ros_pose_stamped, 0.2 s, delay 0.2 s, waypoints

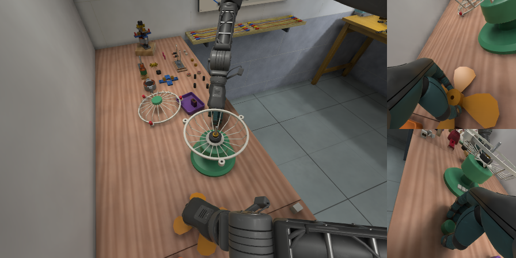R 302 -162 16, 0 1 -100, 50 86 0, 38, tips 15 20 124, 24 73 125, 7 73 125, -10 40 66. L 512 183 24, 0 1 -100, -56 83 1, 18, tips 15 -23 124, 16 -68 125, 6 -43 71, -10 -40 63. Base. Camera 568 296 560, -21 -61 -76, -94 34 -1
right_pose: {position: {x: 0.3018, y: -0.1619, z: 0.0165}, orientation: {x: -0.262, y: -0.965, z: -0.003, w: 0.003}}
right_gripper: {position: 0.0377}
right_thumb: {thumb_x: 0.0151, thumb_y: 0.0204, thumb_z: 0.1244}
right_index: {index_x: 0.0239, index_y: 0.0731, index_z: 0.1250}
right_middle: {middle_x: 0.0065, middle_y: 0.0732, middle_z: 0.1251}
right_ring: {ring_x: -0.0099, ring_y: 0.0401, ring_z: 0.0663}
left_pose: {position: {x: 0.5119, y: 0.1827, z: 0.0241}, orientation: {x: 0.296, y: -0.955, z: -0.004, w: 0.000}}
left_gripper: {position: 0.0178}
left_thumb: {thumb_x: 0.0153, thumb_y: -0.0228, thumb_z: 0.1239}
left_index: {index_x: 0.0160, index_y: -0.0677, index_z: 0.1247}
left_middle: {middle_x: 0.0063, middle_y: -0.0434, middle_z: 0.0709}
left_ring: {ring_x: -0.0097, ring_y: -0.0401, ring_z: 0.0630}
base: {forward: 0.0000, left: 0.0000, turn_left: 0.000}

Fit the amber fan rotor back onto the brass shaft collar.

right_pose: {position: {x: 0.3011, y: -0.1613, z: 0.0168}, orientation: {x: -0.262, y: -0.965, z: -0.003, w: 0.003}}
right_gripper: {position: 0.0383}
right_thumb: {thumb_x: 0.0152, thumb_y: 0.0201, thumb_z: 0.1245}
right_index: {index_x: 0.0238, index_y: 0.0728, index_z: 0.1250}
right_middle: {middle_x: 0.0065, middle_y: 0.0725, middle_z: 0.1246}
right_ring: {ring_x: -0.0099, ring_y: 0.0403, ring_z: 0.0661}
left_pose: {position: {x: 0.5117, y: 0.1810, z: 0.0564}, orientation: {x: 0.296, y: -0.955, z: -0.004, w: 0.000}}
left_gripper: {position: 0.0031}
left_thumb: {thumb_x: 0.0162, thumb_y: -0.0365, thumb_z: 0.1210}
left_index: {index_x: 0.0166, index_y: -0.0547, index_z: 0.1218}
left_middle: {middle_x: 0.0064, middle_y: -0.0435, middle_z: 0.0659}
left_ring: {ring_x: -0.0097, ring_y: -0.0401, ring_z: 0.0581}
base: {forward: -0.0005, left: 0.0000, turn_left: 0.000}
